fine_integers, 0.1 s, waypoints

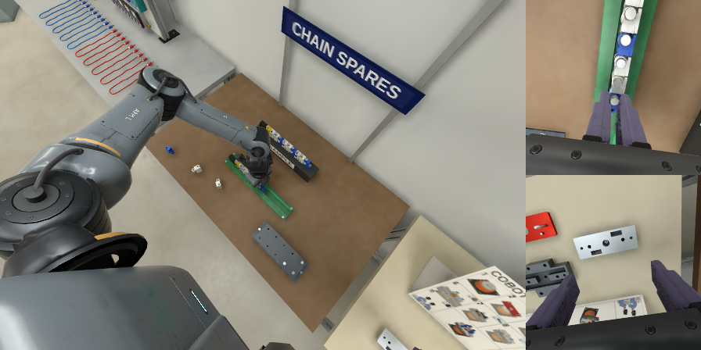R 340 -486 187, 0 0 -100, 0 100 0, 94. L 390 268 75, -1 0 -100, 100 0 -1, 13. Base. Head 47 69. Camera 198 41 921, 25 26 -93, 73 -68 0
33992,-48633,18678,6,31413,0,9400,38978,26820,7476,-22203,-22167,47,1299,0,0,0,8179,11991

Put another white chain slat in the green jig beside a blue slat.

33986,-48597,18635,7,31413,0,9400,37627,29181,7576,-24049,-20145,41,3800,2,-4,-12,8131,11989
